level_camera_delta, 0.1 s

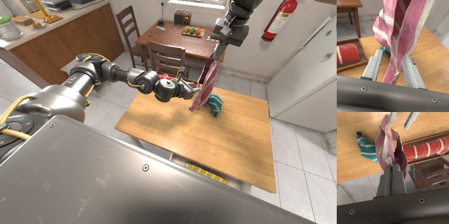R 209 279 464, -6 99 13, -93 -10 36, 2. L 139 432 432, 74 42 53, 58 0 -81, 38. Base. Camera 1521, 0 84 54, 100 0 0

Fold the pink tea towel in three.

R500500500500500500499 L503502501 B500500500
